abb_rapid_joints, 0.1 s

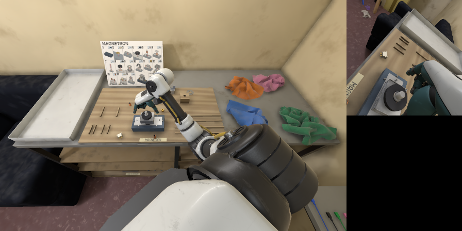R joints 18 18 113 46 -100 -30, 464 -221 138, -2 1 -100, 66 75 -1, 72, tips 15 -12 123, 15 106 124, 6 43 77, -10 40 66, -21 39 60. Torso joints 442. Base. Head -41 53. Camera 48 -52 677, 45 -39 -80, -65 -76 0
MoveAbsJ [17.8,17.7,112.8,45.6,-99.5,-29.6], vmax, fine, tool0;
g_MoveTo 71.7;
Set_thumb [14.8,-12.0,122.8];
Set_index [15.4,106.0,123.6];
Set_middle [6.2,43.4,77.0];
Set_ring [-9.7,40.4,66.1];
Set_little [-21.5,39.0,59.6];
Set_torso [442.3];
Set_base [0.0,0.0,0.0];
Set_head [-40.7,53.1];

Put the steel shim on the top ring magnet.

MoveAbsJ [18.7,18.8,113.9,46.8,-100.6,-27.9], vmax, fine, tool0;
g_MoveTo 52.9;
Set_thumb [14.8,4.0,122.8];
Set_index [14.4,94.1,125.6];
Set_middle [6.2,43.3,74.8];
Set_ring [-9.8,40.4,66.2];
Set_little [-21.3,38.9,59.6];
Set_base [0.0,0.2,0.0];
Set_head [-40.6,53.1];
